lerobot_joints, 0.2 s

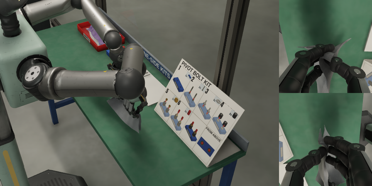R joints 118 54 -121 123 -75 10 -21, 437 -278 151, -1 1 -100, -100 6 1, 0, tips 0 -7 143, 23 6 144, 0 11 146, -23 5 144. L joints 105 -6 -109 91 -70 15 4, 448 -101 117, -1 1 -100, 100 -5 -1, 0, tips 0 6 142, 23 8 143, 0 -12 147, -23 4 144. Torso joints 743. Base. Camera -146 -1272 1224, 40 66 -64, 86 -52 0
{"right_j1.pos": 118.3, "right_j2.pos": 54.4, "right_j3.pos": -121.1, "right_j4.pos": 123.4, "right_j5.pos": -74.8, "right_j6.pos": 10.0, "right_j7.pos": -20.5, "right_grip.pos": 0, "right_thumb_x.pos": 0.0, "right_thumb_y.pos": -6.9, "right_thumb_z.pos": 142.6, "right_index_x.pos": 23.0, "right_index_y.pos": 5.5, "right_index_z.pos": 144.1, "right_middle_x.pos": 0.0, "right_middle_y.pos": 11.0, "right_middle_z.pos": 146.3, "right_ring_x.pos": -23.0, "right_ring_y.pos": 5.3, "right_ring_z.pos": 144.5, "left_j1.pos": 104.8, "left_j2.pos": -6.2, "left_j3.pos": -108.8, "left_j4.pos": 90.6, "left_j5.pos": -69.7, "left_j6.pos": 14.8, "left_j7.pos": 4.2, "left_grip.pos": 0, "left_thumb_x.pos": 0.0, "left_thumb_y.pos": 5.8, "left_thumb_z.pos": 141.6, "left_index_x.pos": 23.0, "left_index_y.pos": 7.7, "left_index_z.pos": 142.5, "left_middle_x.pos": 0.0, "left_middle_y.pos": -12.2, "left_middle_z.pos": 147.1, "left_ring_x.pos": -23.0, "left_ring_y.pos": 4.3, "left_ring_z.pos": 144.5, "t1.pos": 742.8, "forward.pos": 0.0, "left.pos": 0.0, "turn_left.pos": 0.0}

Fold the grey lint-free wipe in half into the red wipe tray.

{"right_j1.pos": 118.3, "right_j2.pos": 54.4, "right_j3.pos": -121.1, "right_j4.pos": 123.4, "right_j5.pos": -74.8, "right_j6.pos": 10.1, "right_j7.pos": -20.6, "right_grip.pos": 0, "right_thumb_x.pos": 0.0, "right_thumb_y.pos": 0.3, "right_thumb_z.pos": 138.9, "right_index_x.pos": 23.0, "right_index_y.pos": 5.2, "right_index_z.pos": 143.4, "right_middle_x.pos": 0.0, "right_middle_y.pos": 3.5, "right_middle_z.pos": 143.8, "right_ring_x.pos": -23.0, "right_ring_y.pos": 3.7, "right_ring_z.pos": 143.7, "left_j1.pos": 104.8, "left_j2.pos": -6.2, "left_j3.pos": -108.8, "left_j4.pos": 90.6, "left_j5.pos": -69.7, "left_j6.pos": 14.8, "left_j7.pos": 4.2, "left_grip.pos": 0, "left_thumb_x.pos": 0.0, "left_thumb_y.pos": -0.2, "left_thumb_z.pos": 138.6, "left_index_x.pos": 23.0, "left_index_y.pos": 7.7, "left_index_z.pos": 142.5, "left_middle_x.pos": 0.0, "left_middle_y.pos": -1.4, "left_middle_z.pos": 143.0, "left_ring_x.pos": -23.0, "left_ring_y.pos": 7.8, "left_ring_z.pos": 142.5, "t1.pos": 742.8, "forward.pos": 0.0, "left.pos": 0.0, "turn_left.pos": 0.0}
